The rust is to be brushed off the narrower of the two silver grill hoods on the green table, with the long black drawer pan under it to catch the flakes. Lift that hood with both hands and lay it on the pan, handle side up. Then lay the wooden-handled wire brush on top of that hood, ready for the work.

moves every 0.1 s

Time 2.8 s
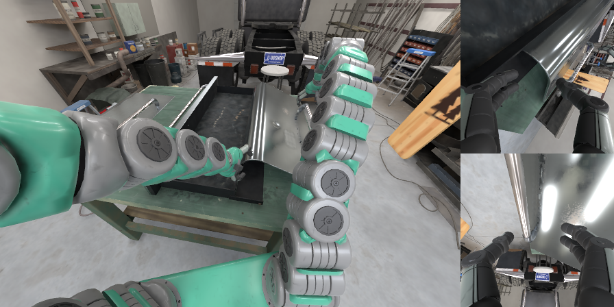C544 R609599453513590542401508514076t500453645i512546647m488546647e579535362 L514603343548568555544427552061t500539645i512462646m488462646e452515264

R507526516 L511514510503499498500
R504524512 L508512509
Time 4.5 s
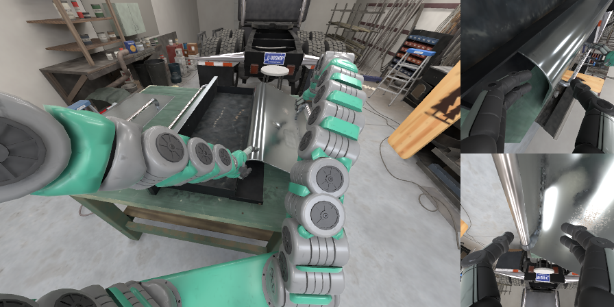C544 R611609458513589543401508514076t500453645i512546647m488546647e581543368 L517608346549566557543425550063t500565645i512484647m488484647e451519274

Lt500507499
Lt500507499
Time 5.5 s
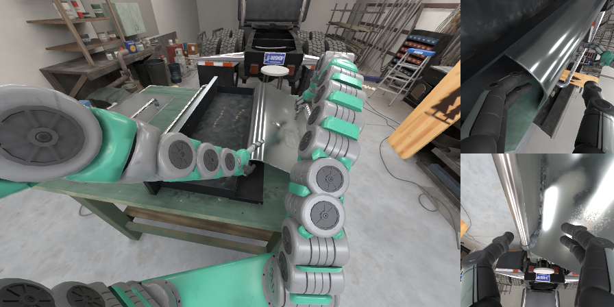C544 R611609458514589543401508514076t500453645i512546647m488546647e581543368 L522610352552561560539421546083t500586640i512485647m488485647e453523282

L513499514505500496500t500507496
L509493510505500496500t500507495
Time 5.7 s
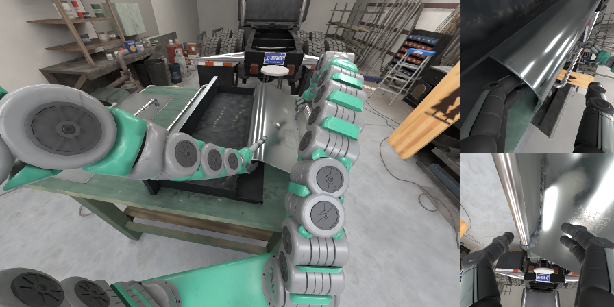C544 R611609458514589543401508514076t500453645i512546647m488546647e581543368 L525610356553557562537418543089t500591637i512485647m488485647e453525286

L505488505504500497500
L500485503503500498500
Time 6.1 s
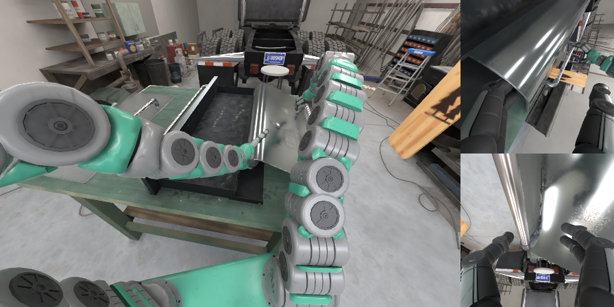C544 R611609458513589543401508514076t500453645i512546647m488546647e581543368 L526605357556552564534415540095t500596634i512481648m488485647e450525286

L486491509502502499500i500507498
L480493513502503499500i500515495m500502499
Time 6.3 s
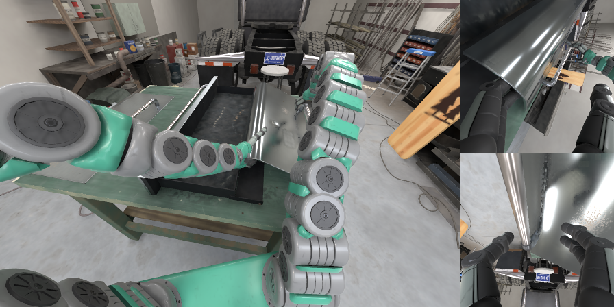C544 R611609458513589543401508514076t500453645i512546647m488546647e581543368 L524604359557551565533414538099t500596633i512477648m488483648e445526288

L475495516501504499500t500500501i500517495m500506498
L473494517501504500500m500509496
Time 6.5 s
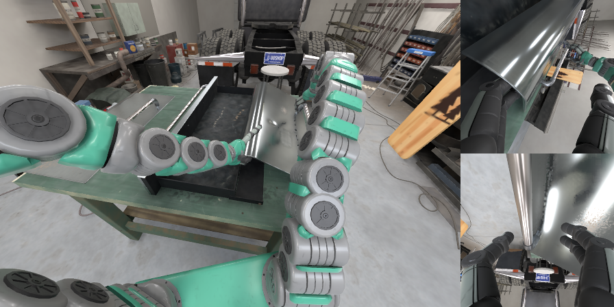C544 R611609458513589543401508514076t500453645i512546647m488546647e581543368 L519603362560549564533413536098t500596633i512480647m488482648e436529291

L472495518501505501500m500510495
L476499516500505501500m500512495
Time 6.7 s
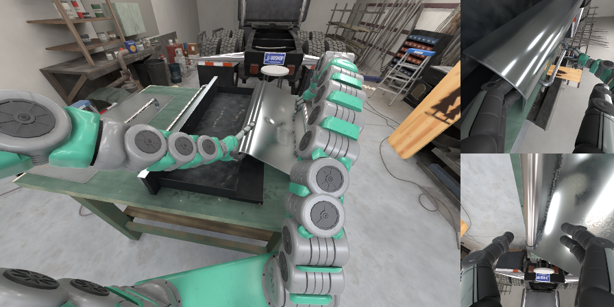C544 R611609458513589543401508514076t500453645i512546647m488546647e581543368 L514602366562548562534412534096t500596633i512483647m488484647e428532293

L479502515m500513495
L486505510499502501500
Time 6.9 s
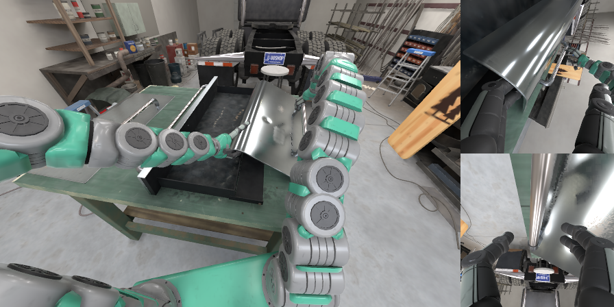C544 R611609458513589543401508514076t500453645i512546647m488546647e581543368 L509603369563547561534412533095t500596634i512484646m488484647e422535296

L492507506499502501500
L495509503
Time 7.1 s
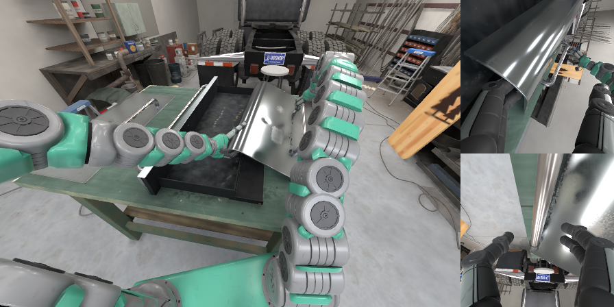C544 R611609458513589543401508514076t500453645i512546647m488546647e581543368 L507605370564548560535412533092t500596634i512486646m488487646e419538297

L497510501
L499508499m500491503
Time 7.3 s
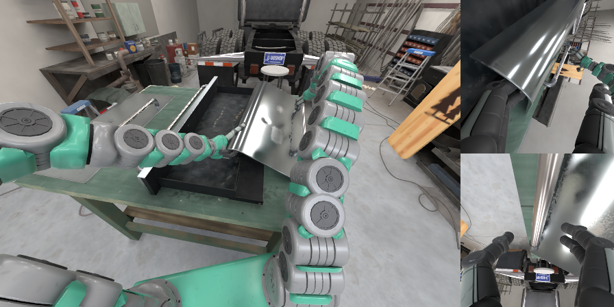C544 R611609458513589543401508514076t500453645i512546647m488546647e581543368 L507607371564548560535412533086t500596634i512492644m488494643e418539298

L501507499499501501500m500485505
Lm500489504
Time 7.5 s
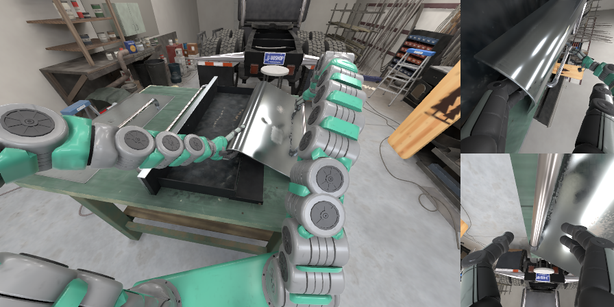C544 R611609458513589543401508514076t500453645i512546647m488546647e581543368 L507609370564548559536413533089t500596634i512494644m488487646e418540299

Lm500498501
Rt500501500i500499500m500499500 Lt500499501m500503499
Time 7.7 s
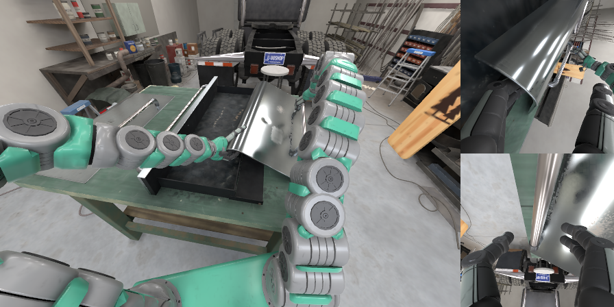C544 R611609458513589543401508514076t500453645i512546647m488546647e581543368 L507609370564549559536413533091t500596634i512494644m488482648e419540299

R500502501t500505500i500495500m500495500 L497503497499501501500
R501504502 L492508493499503502500
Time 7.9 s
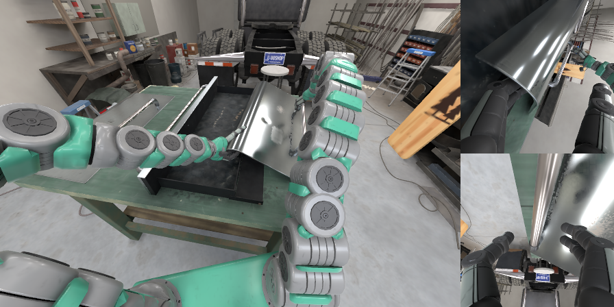C544 R611609458513589543401508514074t500454645i512545647m488545647e581543368 L506610370564550558537413533089t500595634i512494644m488484647e418540299

R501506503t500505500i500495500m500495500 L486513491499506502500
R501508504t500505500i500495500m500495500 L482519490499508501500
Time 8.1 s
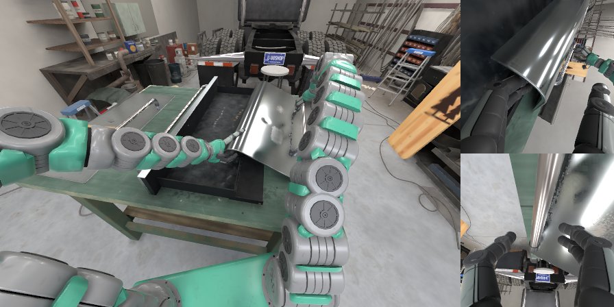C544 R611610459513589543401508514068t500457645i512542647m488542647e581544369 L504612368566551556539414532088t500595635i512494644m488485647e414542299

R501510505t500505500i500495500m500495500 L480525496499511501500t500501499
R501512505t500505500i500495500m500495500 L480530506499513500500t500501499
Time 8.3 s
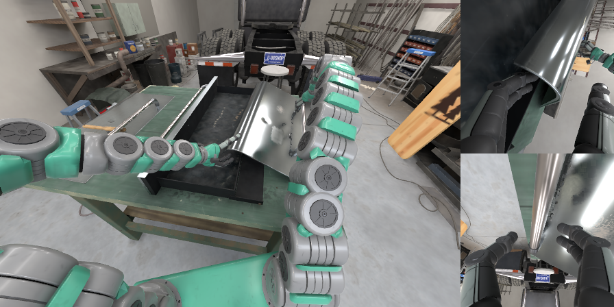C544 R612612460513589543401508514062t500460645i512539647m488539647e581545370 L500617367569551551542414530088t500595635i512494644m488485647e407549300

R501511504t500505500i500495500m500495500 L487524521500512499500
R501510504t500505500i500495500m500495500 L498514535500511499500
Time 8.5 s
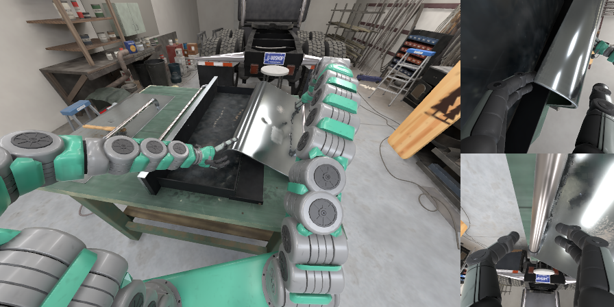C544 R612614461513589543401508514057t500463645i512536647m488536647e581547371 L496623370574550544543414526089t500595634i512494644m488485647e400558305

R501508504t500505500i500495500m500495500 L507505542500511500500e510514539
R501508504500499500500t500505500i500495500m500495500 L511502544500510501500e521505540
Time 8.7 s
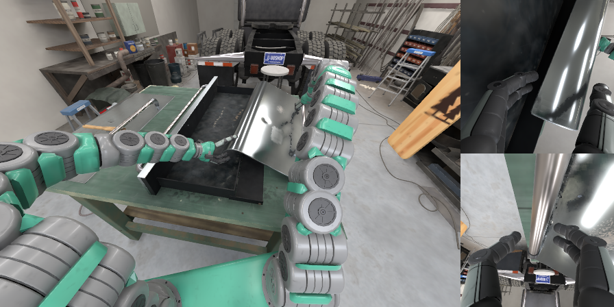C544 R612616462513589543401508514051t500466645i512534647m488534647e581548372 L498624379578550537545414522089t500595634i512494644m488485647e402562314

R501506503t500505500i500495500m500495500 L512499544500509500500e527500539
R501505503t500505500i500495500m500495500 L512498543500508500500e531497538
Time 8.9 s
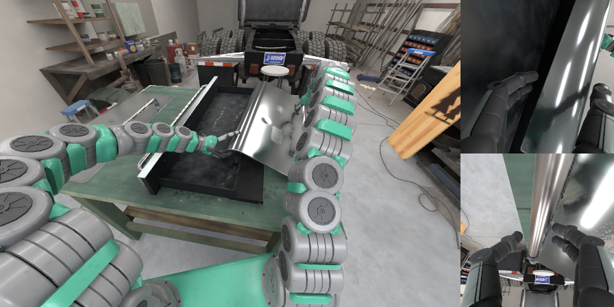C544 R612618462513589543401508513046t500468646i512531647m488531647e581550373 L500625388581551531547414519089t500595634i512494644m488485647e407563322

R501505503t500505500i500495500m500495500 L512498543501508500500e535496539
R501504502t500505500i500495500m500495500 L512499543501508500500e539496539
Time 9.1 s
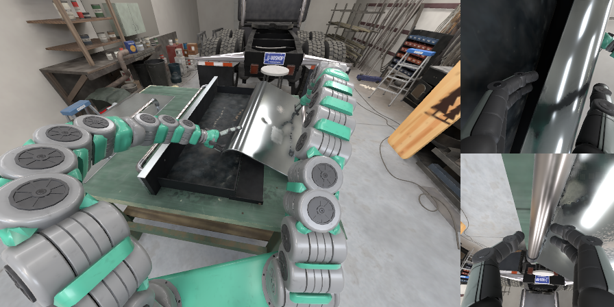C544 R612619463513589543401508513040t500471646i512528647m488528647e582551373 L502624397582551525548414516089t500595634i512494644m488485647e414562330

R500503502t500505500i500495500m500495500 L512498542501508500500e541498539
R500502502t500505500i500495500m500495500 L512499539501507500500e540501537
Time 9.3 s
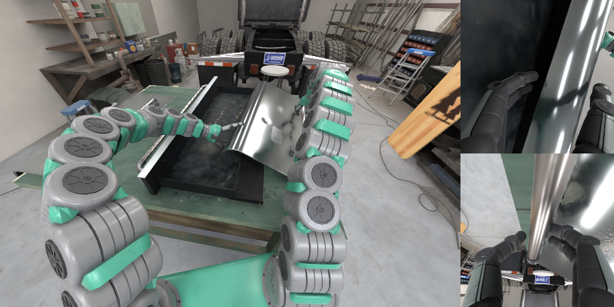C544 R612620463513589543401508513034t500474646i512525647m488525647e582551374 L505624406584550520549414513089t500596634i512494644m488485647e423561339

Rt500505500i500495500m500495500 L511499536501507499500e538507534
Rt500505500i500495500m500495500 L510499534500507499500
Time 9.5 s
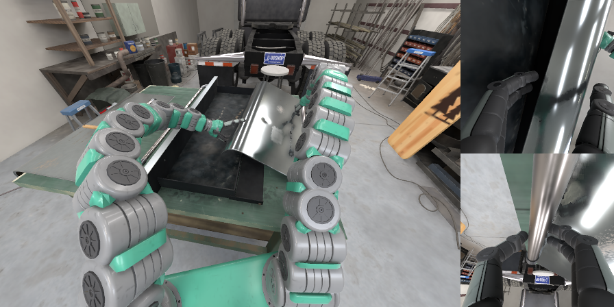C544 R612620464513589543401508513028t500477645i512523647m488523647e582551374 L507624413585550516549414509089t500596634i512494644m488485647e431563347

Rt500505500i500495500m500495500 L509499532500506500500
Rt500505500i500495500m500495500 L509499529501505500500e528517529
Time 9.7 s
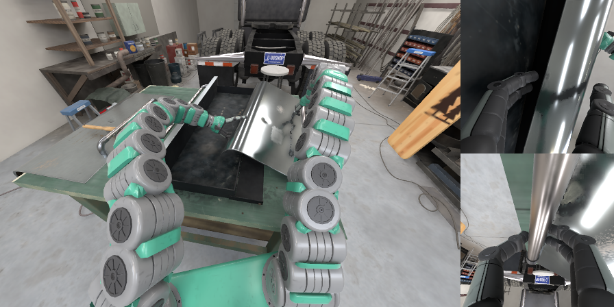C544 R612620464513589543401508513023t500479646i512520647m488520647e582551374 L509623420586550511550414507089t500596634i512494644m488485647e439567353

R500500500t500499500i500495500m500495500 L509499526501504499500e522519527
Rt500499500i500495500m500495500 L508499523500504499500
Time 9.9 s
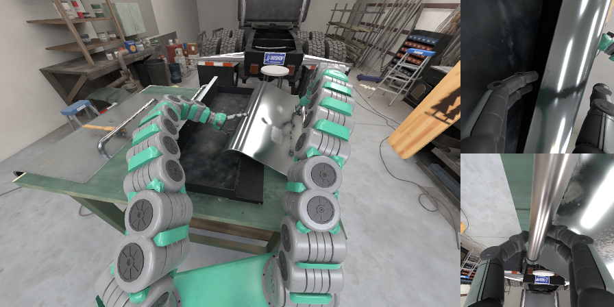C544 R612620463513589543401508513020t500480646i512517647m488517647e582551374 L511623425586550508550413505089t500596634i512494644m488485647e444571359

Ri500495500m500495500 L509496519
Ri500495500m500500499 L510495515500501500500
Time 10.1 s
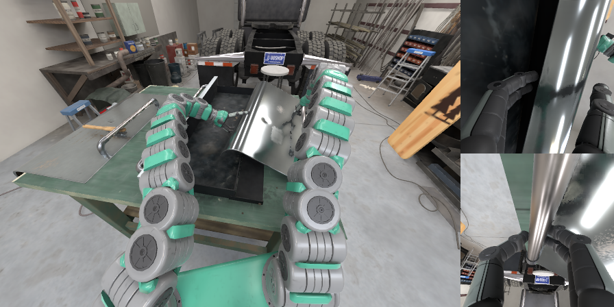C544 R612620463513589543401508513019t500479646i512514647m488515647e582551374 L513622430586550506550413503089t500596634i512494644m488485647e448575364

Ri500494500 L509495511
Ri500494500 L508494508
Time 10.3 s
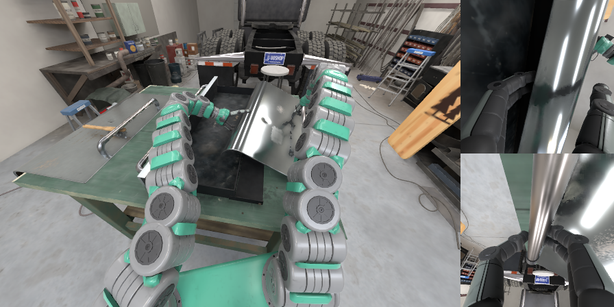C544 R612620463513589543401508513018t500479646i512512647m488516647e582551374 L515621432586550505550414503089t500596634i512494644m488485647e451577366

Rt500506498i500496498m500495499 L504498504
Rt500513495i500491495m500490497
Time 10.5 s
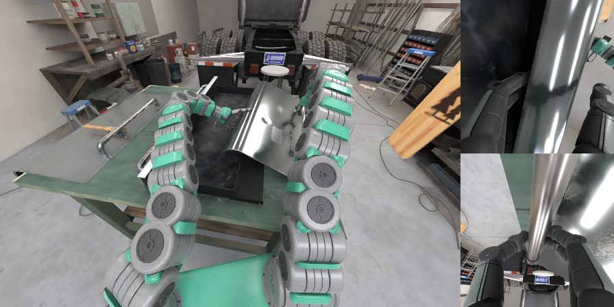C544 R612620463513589543401508513017t500479646i512511648m488516646e582551374 L516620433586550505550414503089t500596634i512494644m488485647e451577367

Rt500515494i500490494m500488496
Rt500516494i500488495m500487496 L500500500
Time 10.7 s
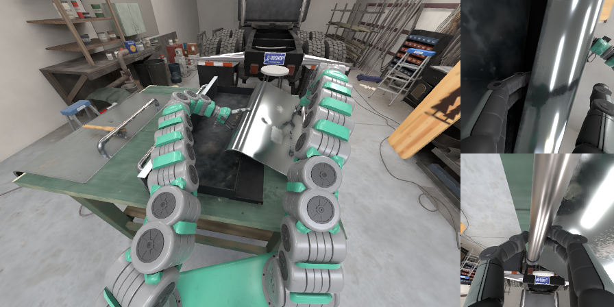C544 R612620464513589543401508513014t500482645i512510646m488514646e582552374 L516620433586550506550413503089t500596634i512494644m488485647e451577367

Rt500516494i500488495m500486495
hold
Rt500517493i500487494m500485494
R500497499
hold
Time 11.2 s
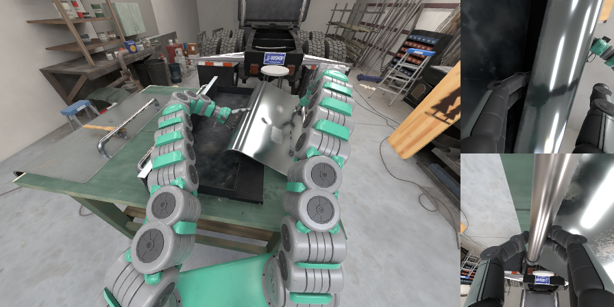C544 R612620463513589543401508513013t500482645i512510646m488514646e582552374 L516620433586550506550413503089t500596634i512494644m488485647e451577367

Rt500519491i500486493m500484493
Rt500521490i500484492m500482492
Rt500522490i500483492m500481492 Lt500496503i500502501
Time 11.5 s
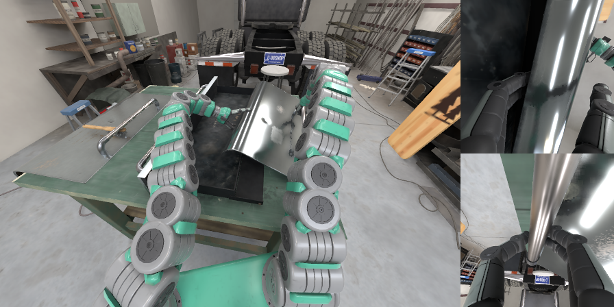C544 R613620463513589543401508513012t500483645i512509646m488514646e582551374 L516620433586550506550413503089t500595634i512494644m488485647e451577367

Lt500485508i500505498m500514495
Lt500486508i500505498
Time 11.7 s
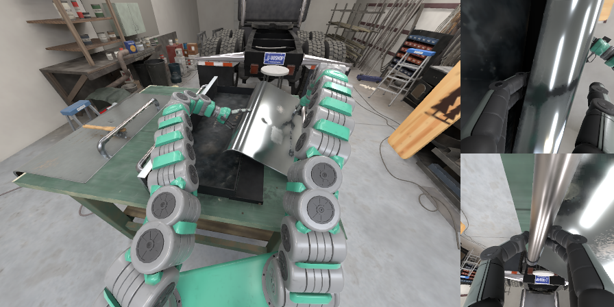C544 R613620463513589543401508513012t500483645i512509646m488514646e582551374 L516620433586550506550413503077t500588639i512496643m488490645e451577367

Lt500487507
Lt500487505
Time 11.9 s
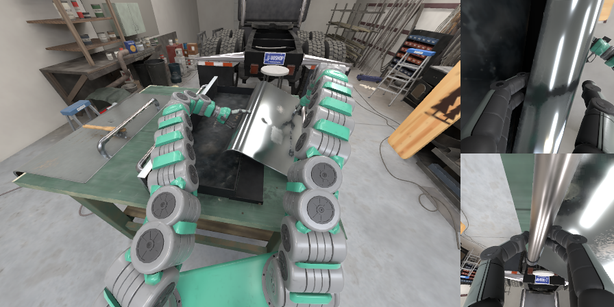C544 R613620463513589543401508513012t500483645i512509646m488514646e582551374 L516620433586550506550413503066t500581642i512498642m488498642e451577367

Lt500488504
Lt500489503
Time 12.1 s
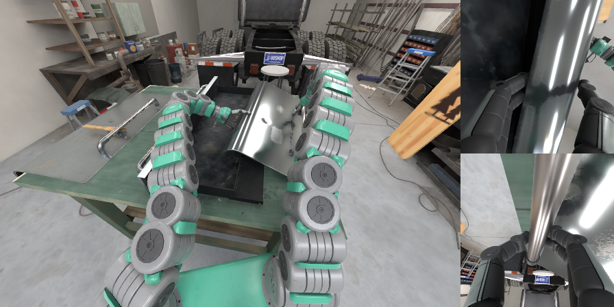C544 R613620463513589544401508513012t500483645i512509646m488514646e582551374 L516620433586550506550413503059t500575644i512499642m488499642e451577367

Lt500487502
Ri500484493m500480491 Lt500485502
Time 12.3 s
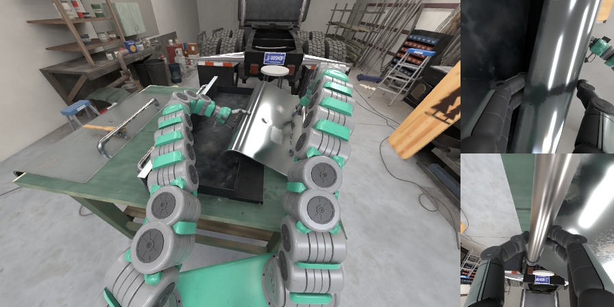C544 R612620463513589544401508513011t500483645i512509646m488514646e582551374 L516620433587550506550413503057t500572644i512499642m488499642e451577367

Lt500483503
Lt500478503
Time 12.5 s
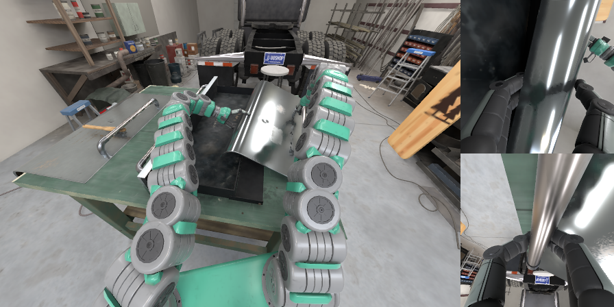C544 R613620463513589543401508513000t500490642i512501643m488510645e582551374 L516620433587549506549413503056t500569644i512496643m488496643e451578367

Ri500491497m500480491 Lt500473503i500504499m500504499
Lt500471503i500507497m500508497
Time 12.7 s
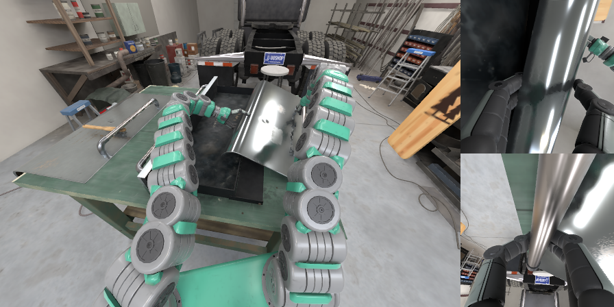C544 R613620463513589543401508513000t500490642i512500643m488509645e582551374 L516620433587549506549413503055t500566644i512495644m488494644e451578367

Lt500471502i500511495m500513495
L499499500t500471502i500515492m500514493
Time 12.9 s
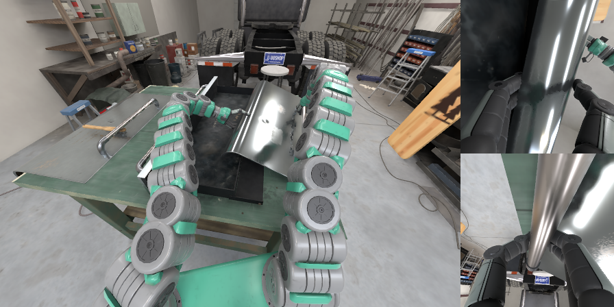C544 R613620463513589543401508513000t500490642i512500643m488508645e582551374 L516620433587548506548412503054t500566645i512495644m488494644e451578367

R499496501t500515493m500482491 L499495500m500515493
R499493500 L498489500t500471502i500515492m500515492
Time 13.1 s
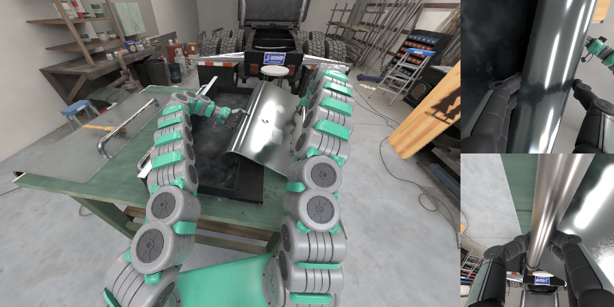C544 R612621463513589543401508513000t500490642i512500644m488508645e582552374 L516619433588548506548412503052t500564645i512496643m488495643e451578366

R498488500 L498484499
R498481498t500517491i500489494m500484492 L497480498
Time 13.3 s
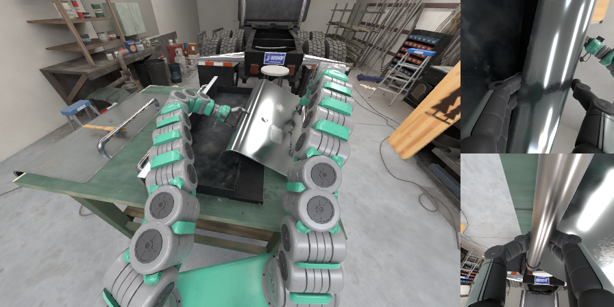C544 R612619463513589543401508513000t500490643i512501644m488509645e581551374 L516616433588548506548412503050t500563645i512496642m488495642e450576366

R496478496 L495478496
R494473493 L493479495
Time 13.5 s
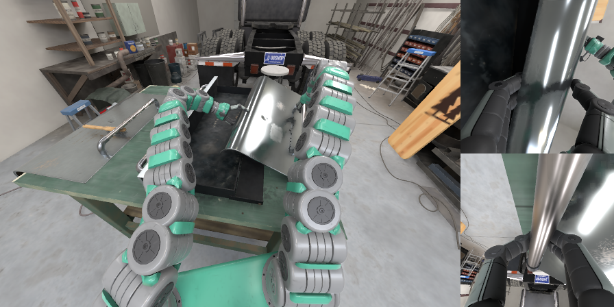C544 R611616463513589543401508513000t500491643i512501644m488509645e581550373 L515612432588548506548412503049t500562645i512496642m488495642e449574366

R493475492 L492482494
R494482494 L494487495
